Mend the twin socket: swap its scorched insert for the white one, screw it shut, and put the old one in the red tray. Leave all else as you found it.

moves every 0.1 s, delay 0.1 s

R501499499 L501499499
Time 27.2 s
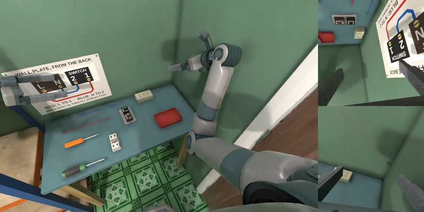C548 R529600408458556571584495553128e544634318 L396603370564542565430497571128e341576242 E484549

E510499
E535498
E565496
E586494
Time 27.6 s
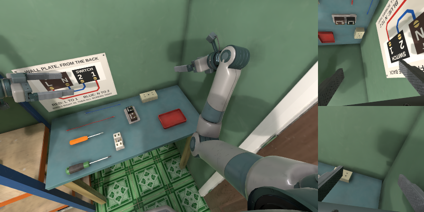C548 R549600404467556576590495543128e554634312 L412603381571542557438497579128e344576260 E490548

E586494
E564496
hold
hold
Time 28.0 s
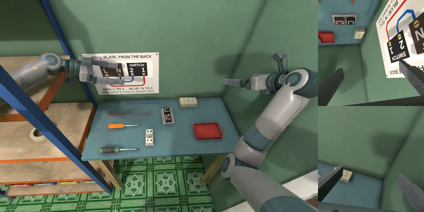C547 R599601381491556582599495514128e576635293 L461603401584542533465497593128e359576305 E508547

hold
hold
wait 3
E512495
E538485
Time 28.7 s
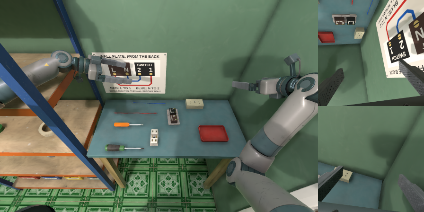C547 R601601380492556582599495513128e577635291 L464603401585542532466497594128e361576308 E509547

E572472
E600462
E612457
E603460
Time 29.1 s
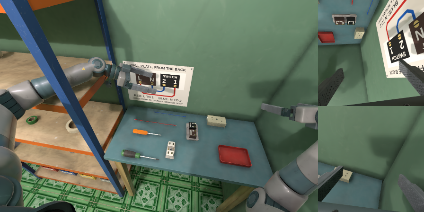C540 R641603342517556581598495483128e591637265 L516606403591542505496497600128e390579344 E526540

E576471
hold
hold
hold
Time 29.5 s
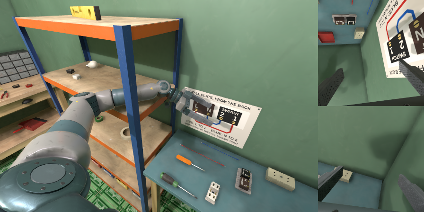C533 R669606292541556572588495453128e598640234 L569608389588542477527497596128e431581372 E544534

hold
hold
hold
hold
L493491501500504501460
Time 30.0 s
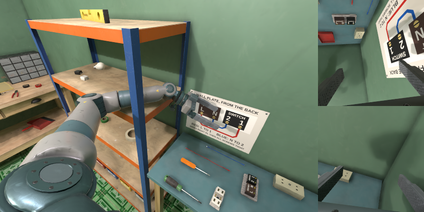C533 R670606290542556571588495452128e598640233 L571608388588542476528497596128e433581373 E545533

L485482505499507501460
L476472510498508500460
L470466513498506499472
L465461515498503497500
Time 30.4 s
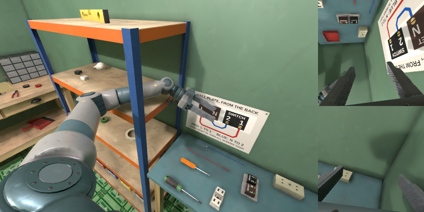C533 R670606290542556571588495452128e598640233 L565601391585542469535499594060e431579373 E545533

R500499498 L462459517498501496500
L459459519497499494500
L457459521496497492500
L456461523496496490500
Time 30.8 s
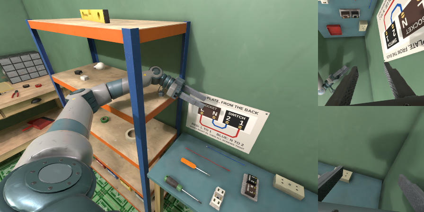C533 R670606290542556571588495452128e598640233 L552588398588535468534500594060e423575371 E545533

L455463523496495489500
L455468523496495487500
L454471524495495486500
L455475524495496486500
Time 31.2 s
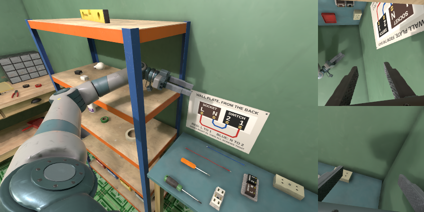C533 R670606290542556571588495452128e598640233 L536577406594521472529500596060e412573366 E545533

L455478525496496486500e481496490
L457482523497497487500
L459485521499498488500
L463487519501500491500
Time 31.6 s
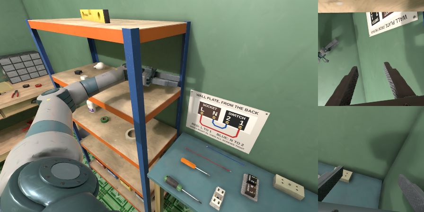C533 R670606290542556571588495452128e598640233 L522571415597506475525500597060e406571363 E545533

L469488516502501494500
L479492510502501497500
hold
hold
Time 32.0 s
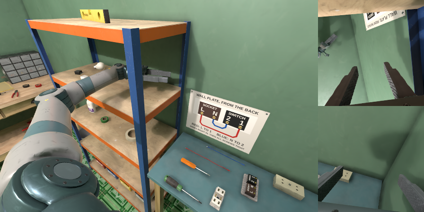C533 R670606290542556571588495452128e598640233 L513568420597501474526497597060e406571363 E545533

hold
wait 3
L501498497
L501497496
hold
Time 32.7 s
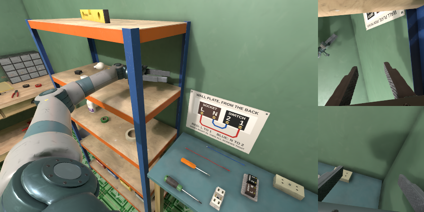C533 R670606290542556571588495452128e598640233 L513568419597501474526497597060e405571363 E545533

hold
hold
hold
B498499506
B495498518
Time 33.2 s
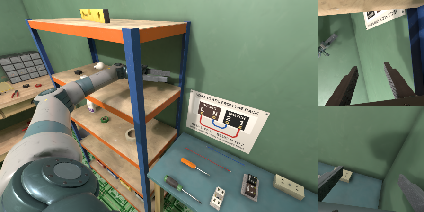C533 R670606290542556571588495452128e598640232 L514568419597501474526497597060e405571362 E545533

B492496533
B489495545
B486493556
B484492565
